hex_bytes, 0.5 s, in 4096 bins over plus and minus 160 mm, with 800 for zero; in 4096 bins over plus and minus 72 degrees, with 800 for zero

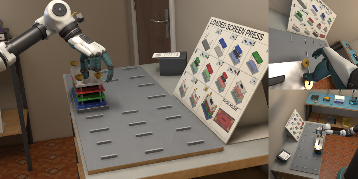R -141 336 1157, 0 100 1, 93 0 -37, 70, tips 25 4 125, 23 89 126, 7 89 126, -10 40 66, -21 39 59. Base. Camera 1327, -2 32 95, 100 7 0

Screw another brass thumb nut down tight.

7337237FB8008008004BC7A47F17F28008008008008008008008008008008008008027FC7FF
